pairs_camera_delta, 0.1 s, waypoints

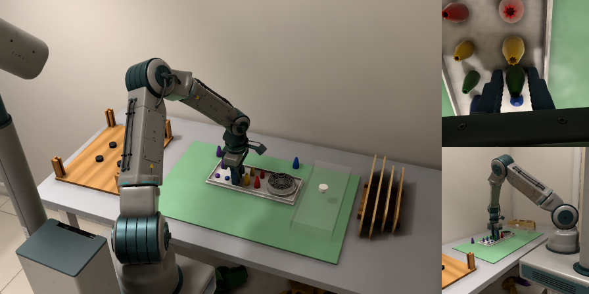R 53 103 1544, 4 81 59, -37 56 -74, 28. Base. Camera 1026, -4 -81 -59

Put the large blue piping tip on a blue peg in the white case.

position x=+0 y=-3 z=-2 rotation rx=+0.1 ry=-0.1 rz=+0.2 grip=+1 | base forward=+0 left=+0 turn_left=+0.0
